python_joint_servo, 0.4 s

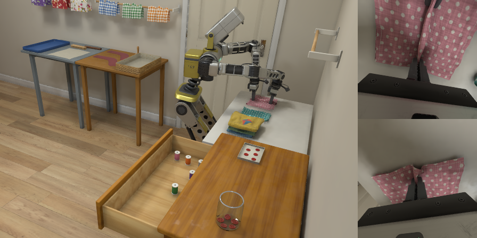R joints 89 -11 -111 43 -71 78 60, 503 69 775, -9 1 -100, -14 -99 0, 3. L joints 98 29 -116 116 -99 66 -101, 378 86 775, 10 -2 -100, -14 -99 0, 3. Torso joints 310. Base. Camera 334 -2033 1644, -21 86 -46, 96 26 5
right.servo_j([1.551, -0.200, -1.935, 0.755, -1.239, 1.356, 1.051])
right.gripper.move(0.003)
left.servo_j([1.715, 0.514, -2.020, 2.018, -1.722, 1.152, -1.759])
left.gripper.move(0.003)
torso.move(0.310)
base.move(0.000, 0.000, 0.000)

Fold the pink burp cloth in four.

right.servo_j([1.591, -0.186, -1.915, 0.787, -1.226, 1.383, 1.066])
right.gripper.move(0.001)
left.servo_j([1.756, 0.532, -1.992, 2.039, -1.664, 1.192, -1.779])
left.gripper.move(0.000)
